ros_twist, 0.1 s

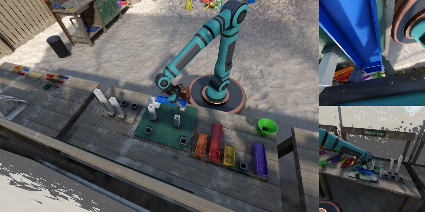R 525 -197 88, -3 58 -81, -100 -5 0, 50. Camera 1101 -25 893, -50 -31 -81, -40 91 -11

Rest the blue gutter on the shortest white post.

twist: {linear: {x: 0.004, y: 0.001, z: -0.013}, angular: {x: 0.00, y: 0.00, z: 0.00}}
gripper: {position: 0.038}
